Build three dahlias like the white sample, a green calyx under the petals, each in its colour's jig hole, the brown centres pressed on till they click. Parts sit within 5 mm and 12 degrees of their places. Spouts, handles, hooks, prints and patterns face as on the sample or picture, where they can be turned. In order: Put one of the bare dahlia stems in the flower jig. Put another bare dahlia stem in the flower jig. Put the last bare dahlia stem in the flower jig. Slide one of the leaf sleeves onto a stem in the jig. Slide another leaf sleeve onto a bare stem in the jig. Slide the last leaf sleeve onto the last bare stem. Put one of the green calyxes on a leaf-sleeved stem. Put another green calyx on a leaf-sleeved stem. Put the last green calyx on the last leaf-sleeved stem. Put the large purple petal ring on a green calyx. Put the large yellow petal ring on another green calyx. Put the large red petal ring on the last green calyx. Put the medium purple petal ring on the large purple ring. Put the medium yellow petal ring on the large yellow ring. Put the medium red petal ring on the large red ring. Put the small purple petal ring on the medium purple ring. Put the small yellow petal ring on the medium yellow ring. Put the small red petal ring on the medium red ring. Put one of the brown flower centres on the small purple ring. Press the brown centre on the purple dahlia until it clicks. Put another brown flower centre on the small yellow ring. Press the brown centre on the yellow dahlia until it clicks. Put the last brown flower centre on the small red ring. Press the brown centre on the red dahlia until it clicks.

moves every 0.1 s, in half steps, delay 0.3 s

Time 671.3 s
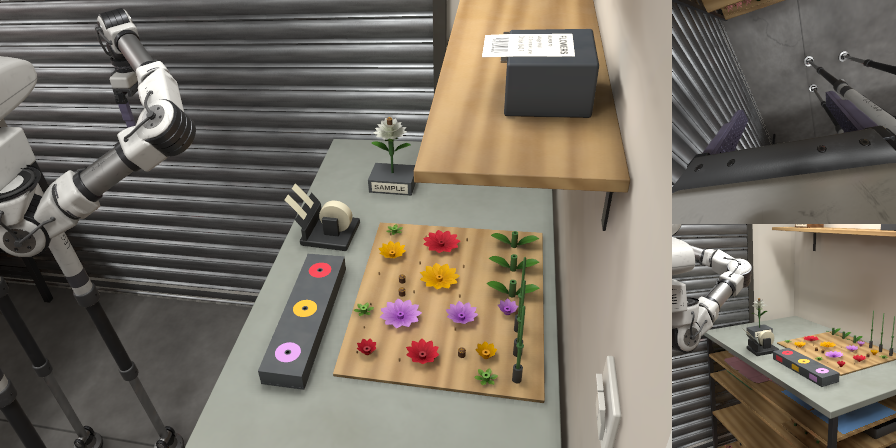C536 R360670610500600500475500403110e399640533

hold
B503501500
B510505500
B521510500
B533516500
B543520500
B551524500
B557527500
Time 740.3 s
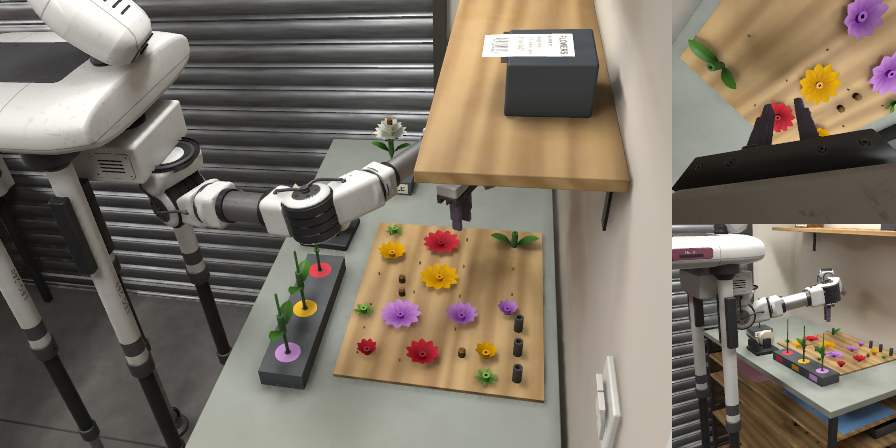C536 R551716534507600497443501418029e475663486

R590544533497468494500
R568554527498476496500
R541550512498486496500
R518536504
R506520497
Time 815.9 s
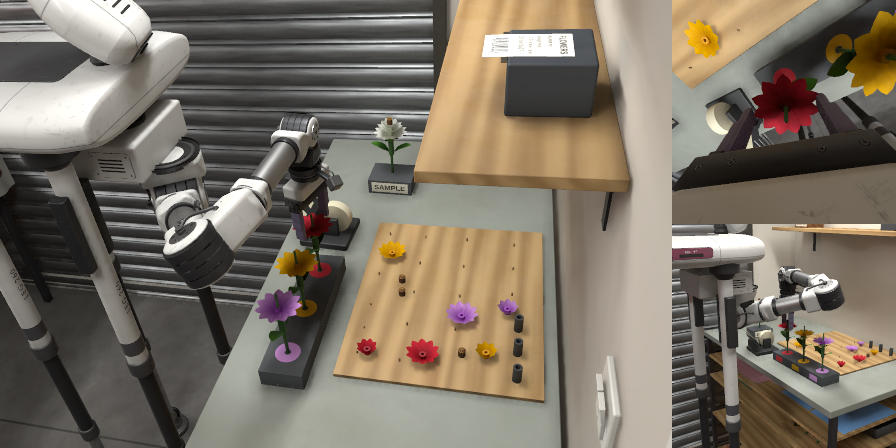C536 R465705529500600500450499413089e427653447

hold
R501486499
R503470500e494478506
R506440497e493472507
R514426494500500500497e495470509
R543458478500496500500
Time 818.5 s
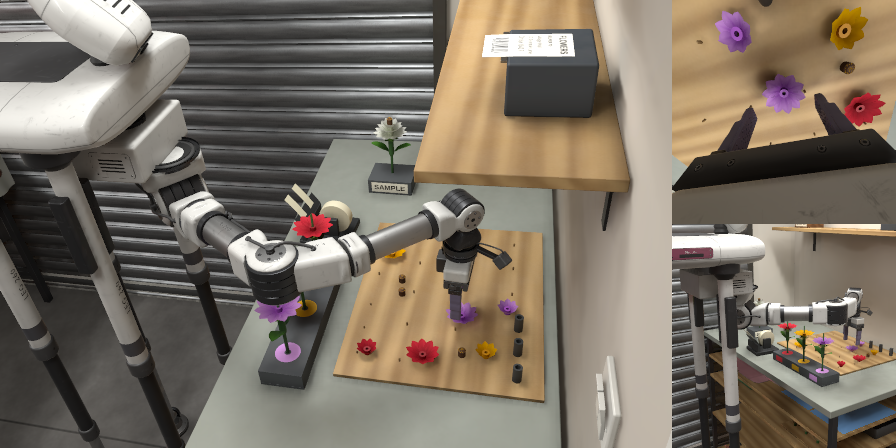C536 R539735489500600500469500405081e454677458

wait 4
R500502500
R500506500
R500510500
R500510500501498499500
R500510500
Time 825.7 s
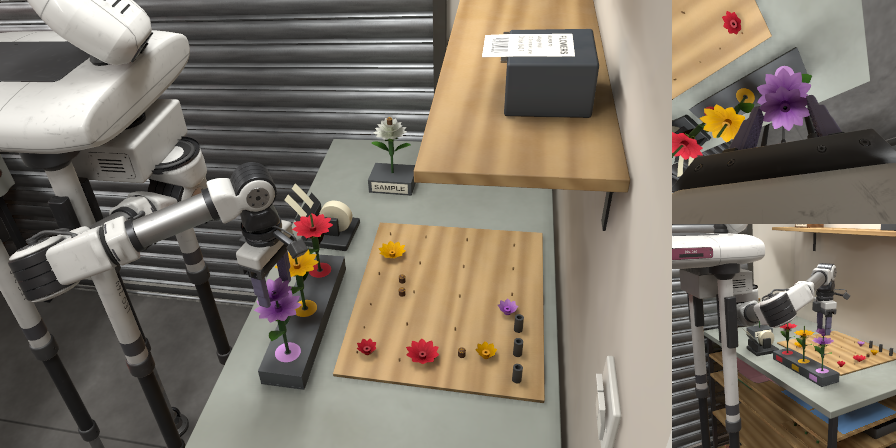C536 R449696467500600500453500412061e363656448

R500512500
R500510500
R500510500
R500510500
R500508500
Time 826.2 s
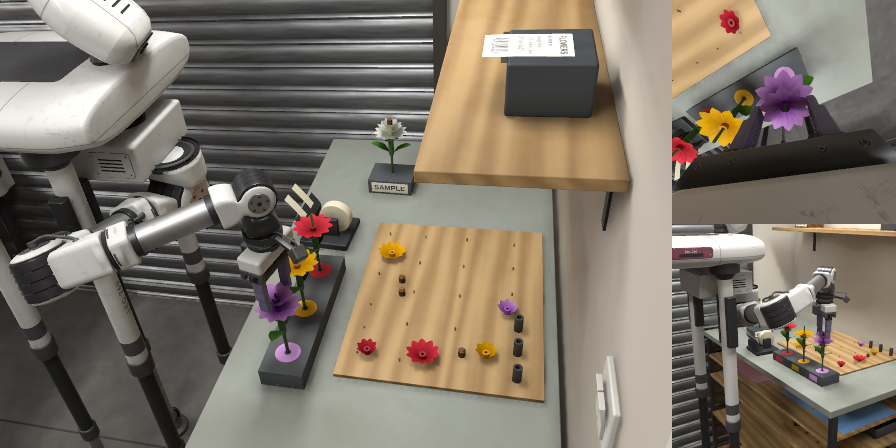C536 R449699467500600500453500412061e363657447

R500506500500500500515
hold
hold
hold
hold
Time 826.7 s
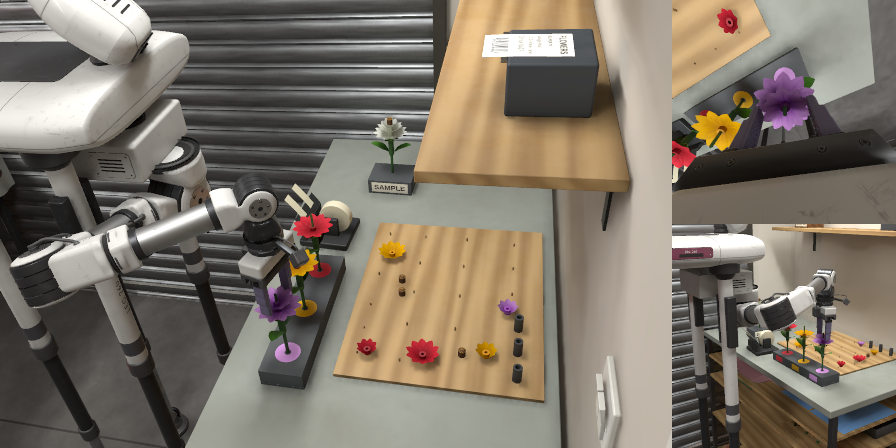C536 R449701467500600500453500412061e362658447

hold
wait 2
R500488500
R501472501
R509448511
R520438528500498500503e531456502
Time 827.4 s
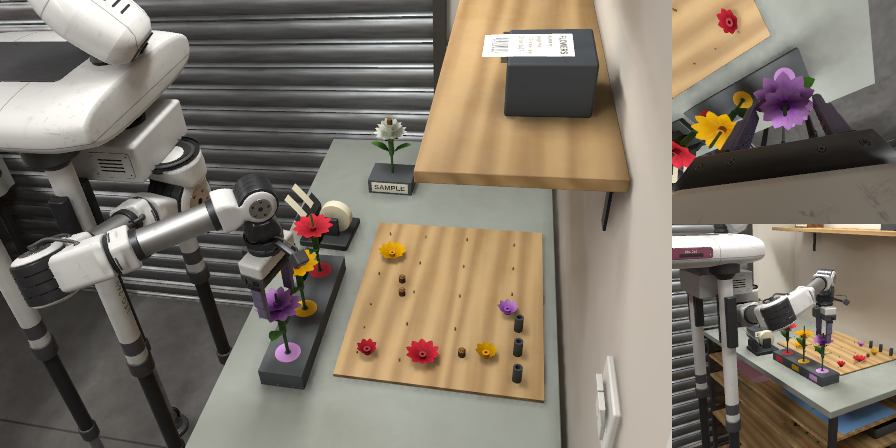C536 R449701467500600500453500412076e362658447

R541460556500494500500e556452496
R557494579500492500500e582460490
R564518592500492500500e599468486
R567524595500492500500e609470491
R567528592501492499500e613480495
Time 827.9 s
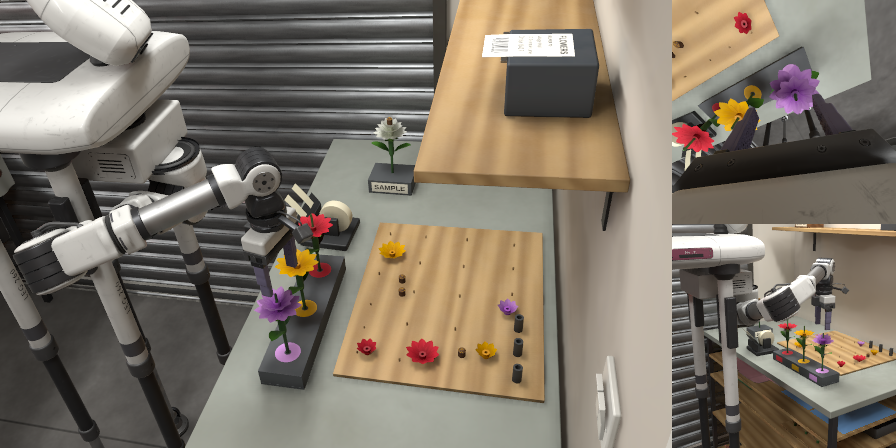C536 R455691475500600500455500411079e373648446

R567530592501492499500e627510492
R566536590501492499500e630520497
R564540589500492500500
R563544588500494500500
R563546588501494499500e622522526
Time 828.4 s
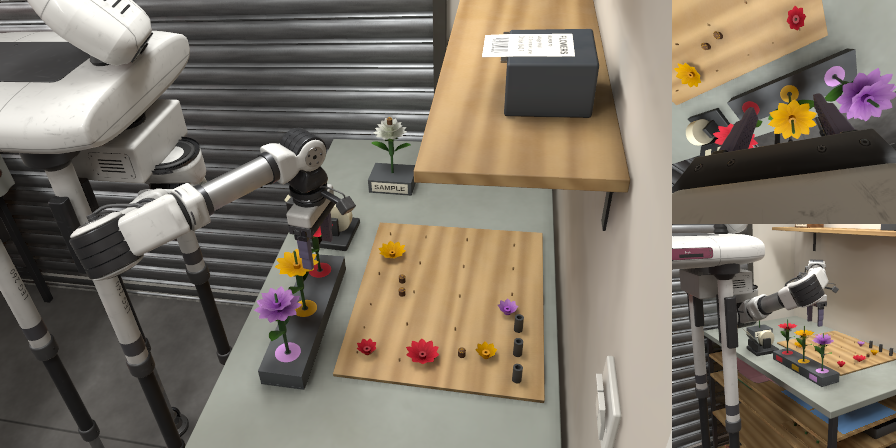C536 R472697498500600500461500408079e404646444

R561552586501492499500e622546526
R561556584501492499500e617542537
R558560581501494499500e604530544
R557562579500494497500
R557564579500494497500
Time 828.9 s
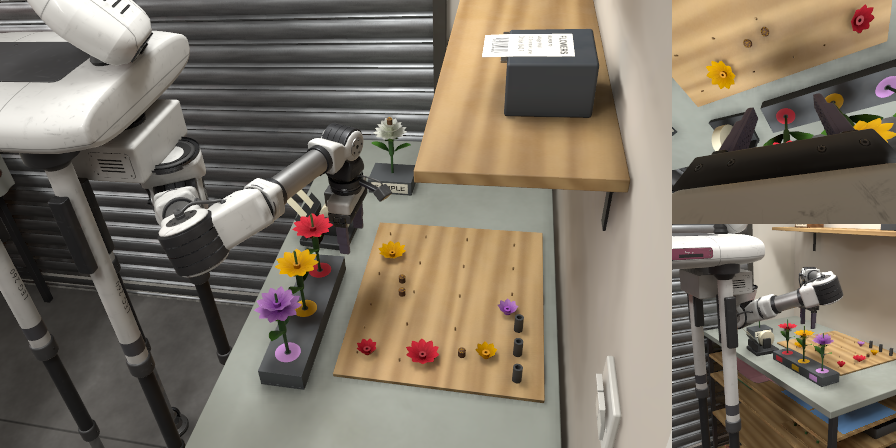C536 R488709520500600500467500405079e435652451

R557566577500494500500
R548572565501494499500
R536574549501494499500
R520560528
R509540511
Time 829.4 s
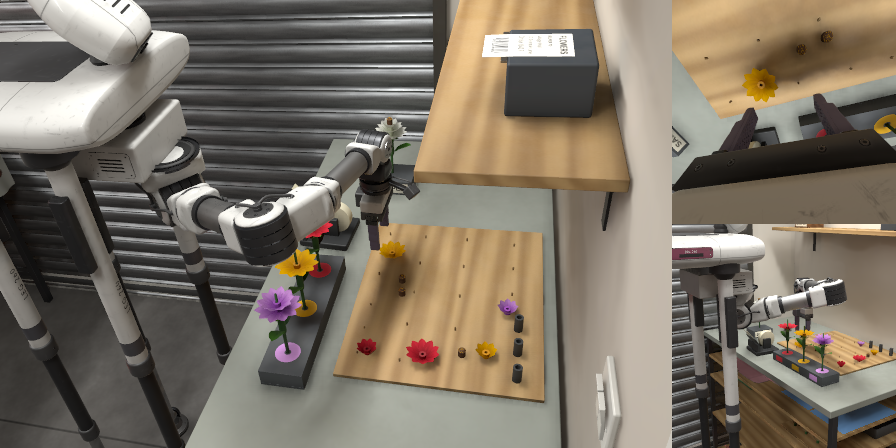C536 R503726540500600499472499404079e458659465

R501520501
hold
hold
R500500500
hold
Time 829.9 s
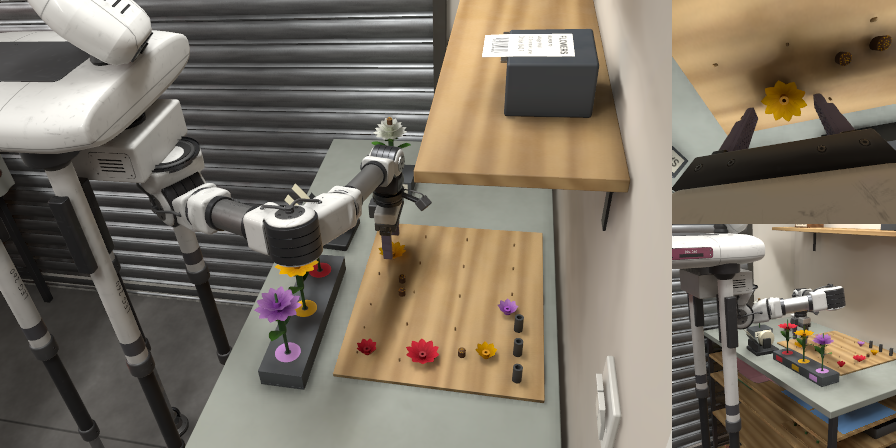C536 R507737545500600500474500403079e462664468

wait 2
R500502500
R500504500
R501508501
R501510501
R500510500
R500510500
R500510500
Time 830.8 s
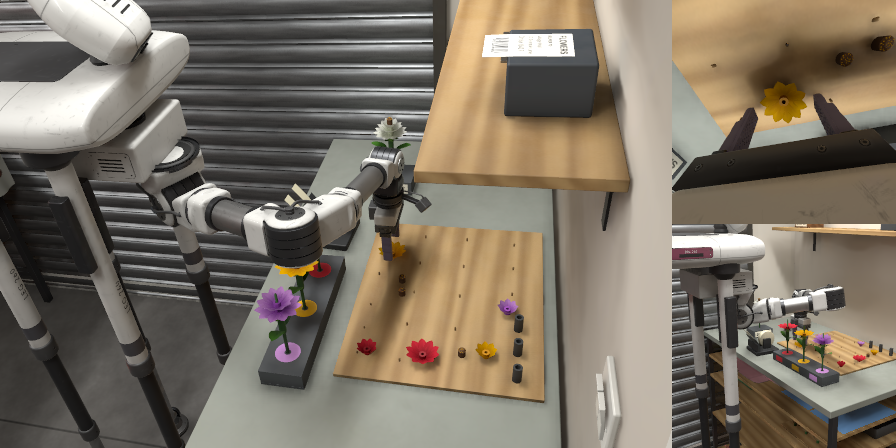C536 R507738545501600500474500403079e462665468

R500510500
R500508500500502500497
R500508500
hold
hold
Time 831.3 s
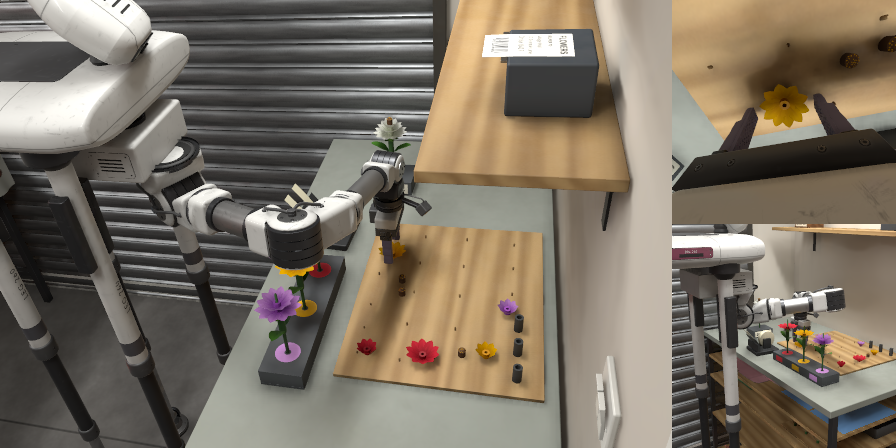C536 R507741545500600500474500403079e463666468

hold
R500500500500500500497
hold
R500500500500500500497
hold
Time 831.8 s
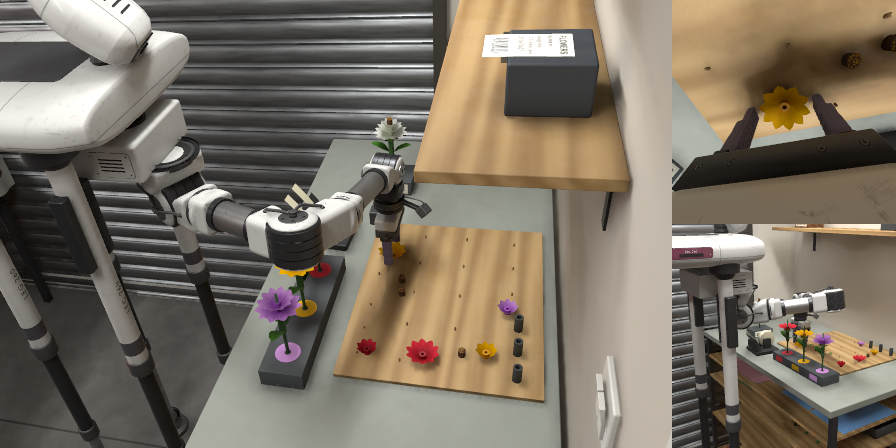C536 R507741545500600500474500404073e463667468

R500500500500500500497
hold
R500500500500500500497
hold
R499500499500500500497
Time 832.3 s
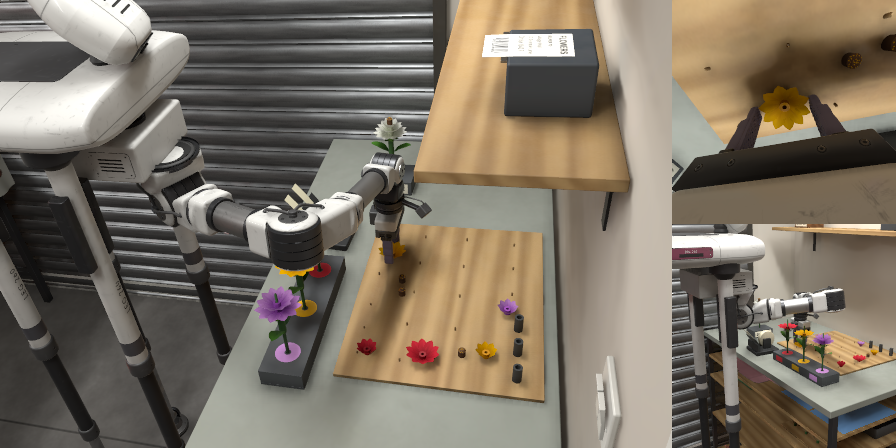C536 R507742545501600500474500404067e463667468

hold
R500500500500500500497
hold
hold
hold
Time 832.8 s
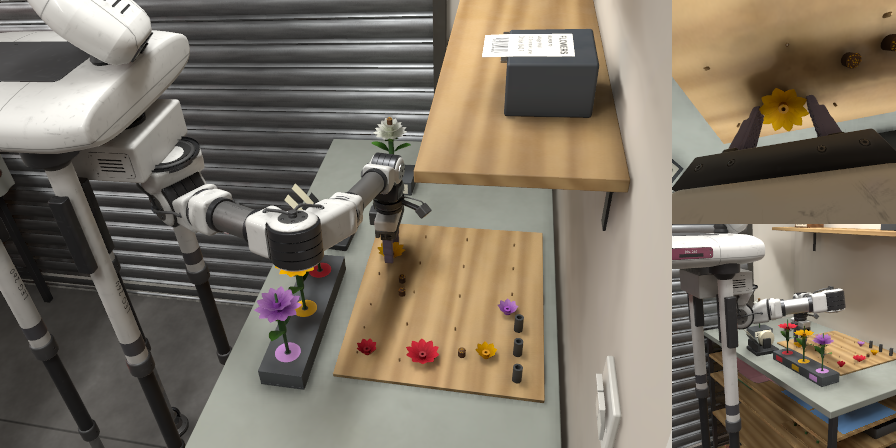C536 R507742545501600500473500404060e463667468

R500488500
R499472499
R495446487
R487428473500502500500
R476422450500506500500
R464428430500510500500
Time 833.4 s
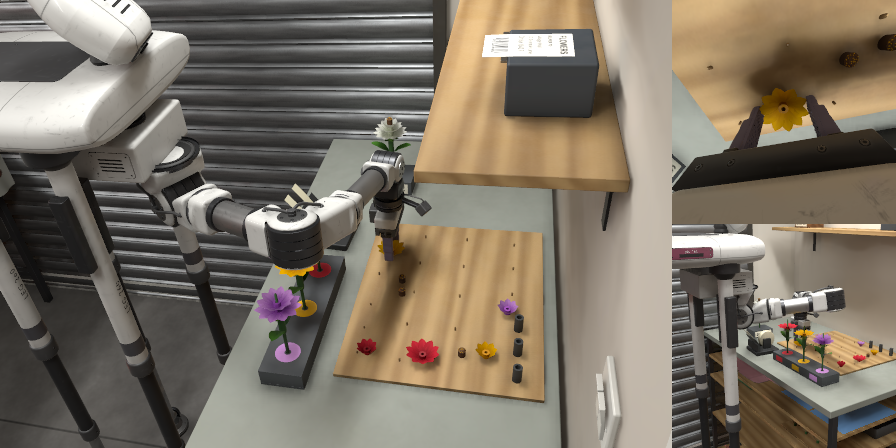C536 R507738545501600500474500404060e461664467

R456434419499512501500
R450436419499512501500
R446436423500512500500
R442436425500512500500
R438438429500514503500
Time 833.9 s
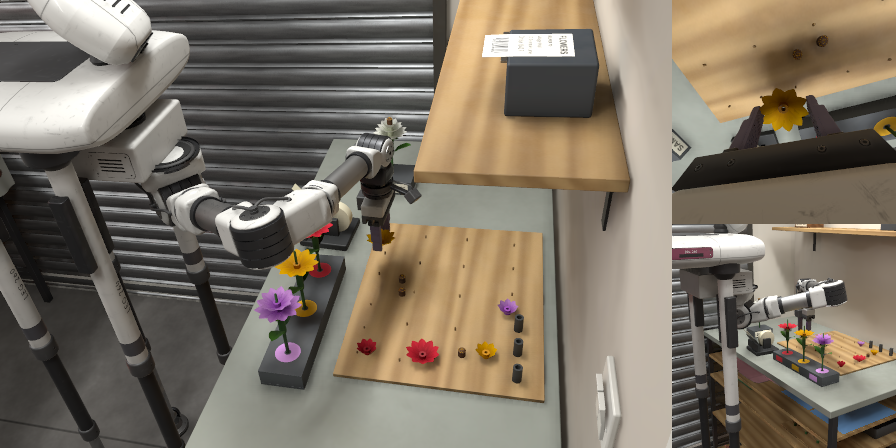C536 R499720530501600500467500406060e444654455

R432440432500514503500
R426442438499514501500
R421442441500512500500
R420444445500512500500
R417446448501512501500
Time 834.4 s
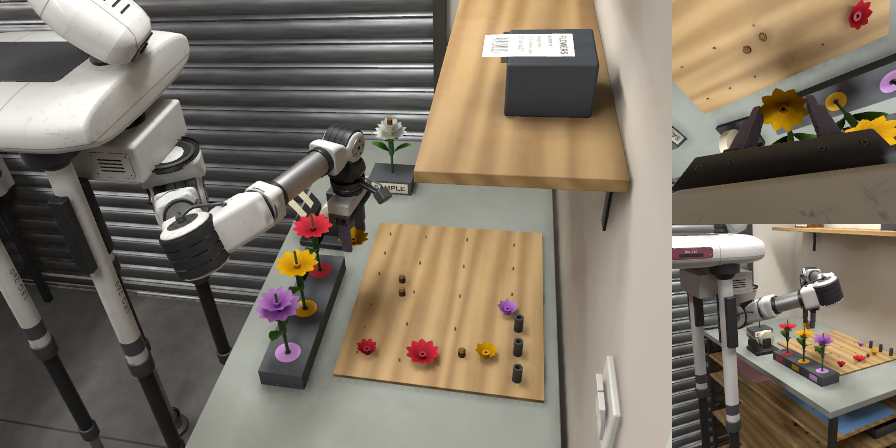C536 R483704512500600500457500410060e417649445

R418454455500512503500
R424466463500512503500
R449490476
R474512489
R493516496
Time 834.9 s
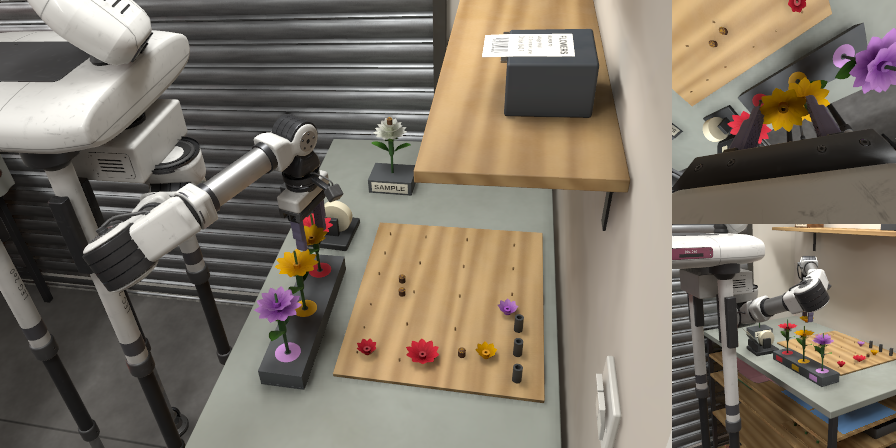C536 R462690500501600500447501415060e391649443

hold
hold
hold
R500502500500502500500
R500508500
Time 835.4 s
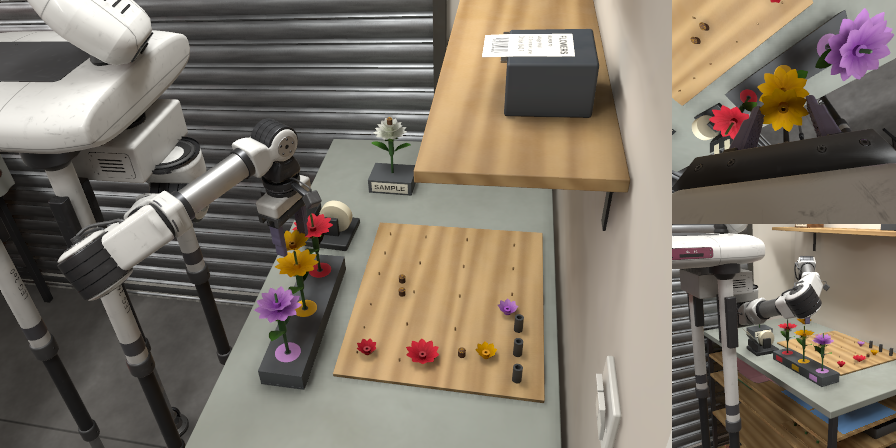C536 R457692497500600500446500416060e387651443

R500510500
R500512500
R501512501
R500512500
R500510500
R500510500
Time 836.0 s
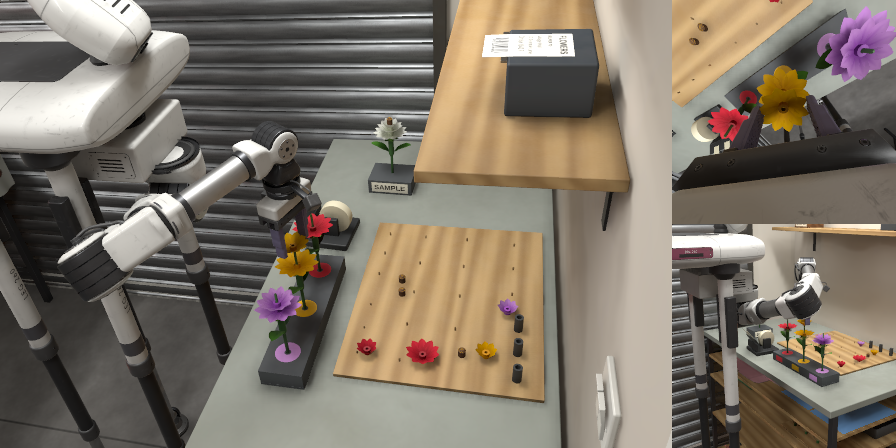C536 R457694497500600500445500417060e387652442

R500512500
R501512499
R501512499
R500510500
R500510500e496498502
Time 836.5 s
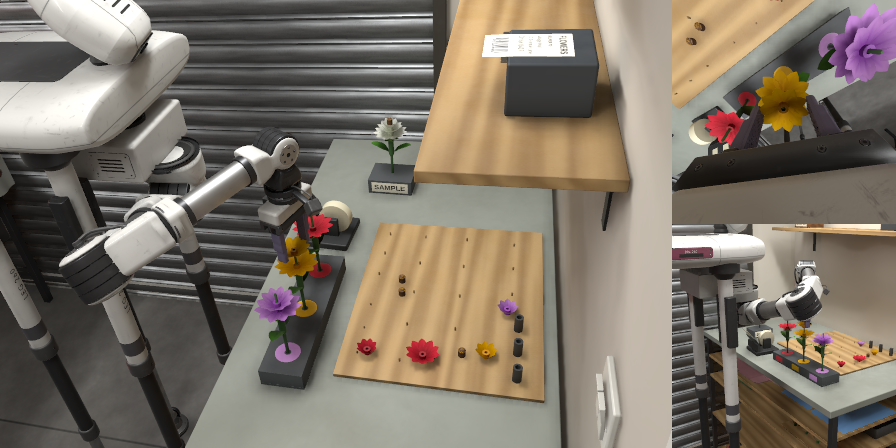C536 R457697497500600500445500417060e387654442

R500510500
R500512500
R500512500
R500510500
R500508500
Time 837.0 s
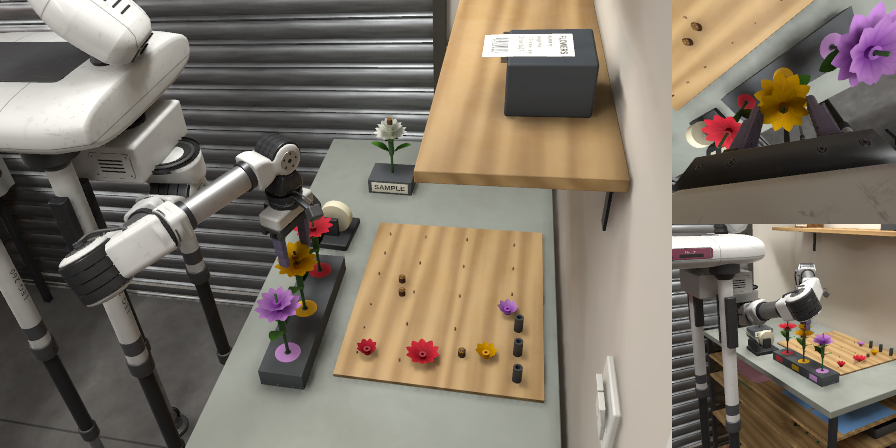C536 R457699497500600500445500417060e386654442

R500506500500500500515
hold
hold
hold
hold
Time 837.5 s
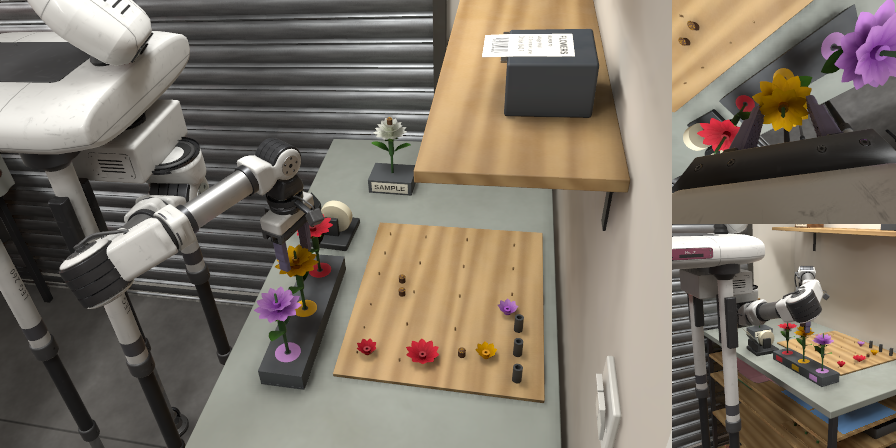C536 R457701497500600500445500417060e386655442

hold
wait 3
R500488500
R501474499
R511456494
R527452487500498500504
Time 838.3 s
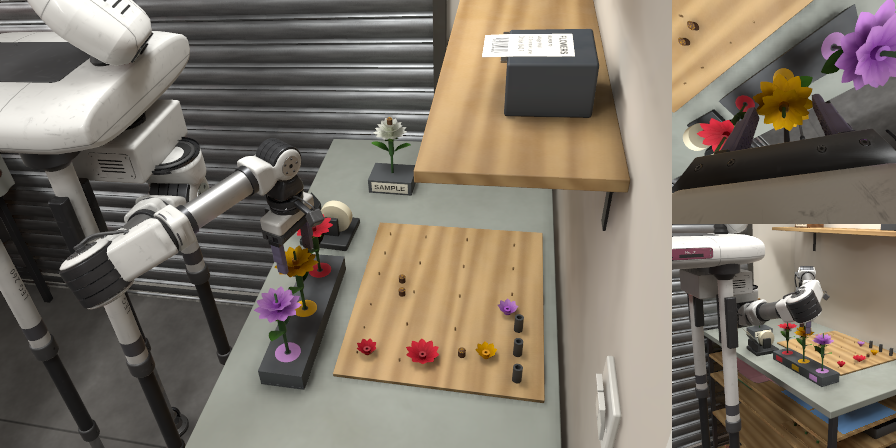C536 R457701497500600500445500417075e386655442

R552482472500494500500
R573526462500492500500
R584554456500492500500e552524492
R585558454499492499500
R585558454499492499500
